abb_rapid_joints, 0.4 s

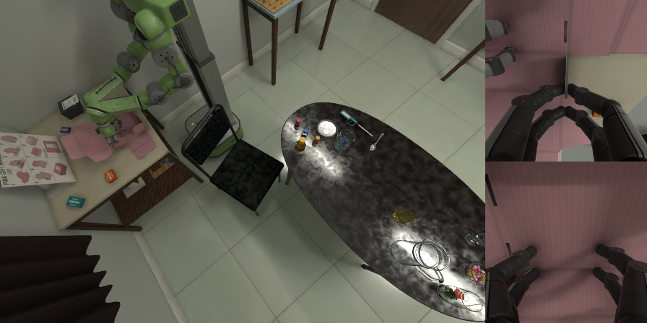R joints -18 1 69 27 34 -109 -41, 565 -46 19, 11 2 -99, -7 100 1, 80, tips 19 -47 147, 18 48 146, -18 47 146, -18 -48 147. L joints -13 -7 72 44 27 -104 -42, 615 102 87, 39 1 -92, -6 100 -1, 0, tips 18 7 146, 18 -7 146, -18 -7 146, -18 4 146. Torso joints 658. Base. Camera 209 1085 1092, -12 -34 -93, -79 60 -13
T_ROB_R: MoveAbsJ [-17.8,0.8,68.5,27.1,34.2,-109.4,-40.7], vmax, fine, tool0;
T_ROB_R: g_MoveTo 79.5;
T_ROB_R: Set_thumb [18.5,-47.5,146.5];
T_ROB_R: Set_index [18.4,48.0,146.3];
T_ROB_R: Set_middle [-18.4,47.0,146.4];
T_ROB_R: Set_ring [-18.4,-47.7,146.8];
T_ROB_L: MoveAbsJ [-12.9,-7.2,71.5,43.9,26.6,-103.6,-42.0], vmax, fine, tool0;
T_ROB_L: g_MoveTo 0.0;
T_ROB_L: Set_thumb [18.1,6.5,146.2];
T_ROB_L: Set_index [18.4,-7.3,146.4];
T_ROB_L: Set_middle [-18.4,-6.5,146.1];
T_ROB_L: Set_ring [-18.4,4.1,146.1];
Set_torso [658.1];
Set_base [0.0,0.0,0.0];

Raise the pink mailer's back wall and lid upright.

T_ROB_R: MoveAbsJ [-18.1,0.4,67.0,27.6,32.4,-107.3,-41.3], vmax, fine, tool0;
T_ROB_R: g_MoveTo 85.1;
T_ROB_R: Set_thumb [18.4,-49.4,146.6];
T_ROB_R: Set_index [18.4,51.2,147.5];
T_ROB_R: Set_middle [-18.4,47.4,146.4];
T_ROB_R: Set_ring [-18.4,-48.0,146.7];
T_ROB_L: MoveAbsJ [-15.4,-22.1,76.1,55.7,22.5,-100.4,-41.3], vmax, fine, tool0;
T_ROB_L: Set_thumb [18.4,-5.2,140.6];
T_ROB_L: Set_index [18.4,9.0,137.9];
T_ROB_L: Set_middle [-18.4,10.2,138.3];
T_ROB_L: Set_ring [-18.4,-12.6,137.3];
Set_torso [657.3];
Set_base [-0.1,0.0,0.0];
